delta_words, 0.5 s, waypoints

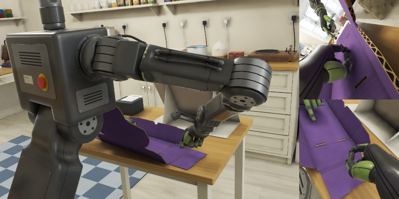R 93 504 941, -28 96 0, 1 0 100, 0, tips 33 78 95, 25 108 122, 5 40 64, -10 38 58, -22 38 55. L -116 540 1137, 44 90 -2, -62 32 71, 0, tips 33 -78 95, 29 -109 122, 5 -40 64, -10 -38 59, -22 -37 54. Base. Camera 1335, -2 29 96, 100 8 0

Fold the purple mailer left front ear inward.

R right 55 up 14 away 18 tipnear 9 cw 1 tipleft 15t500501500i503502499m500500500r500500500l500500500 L left 1 down 7 away 1 tipaway 1 tipleft 1t500500500i502506501m500500500r500500500l500500501 B500500500
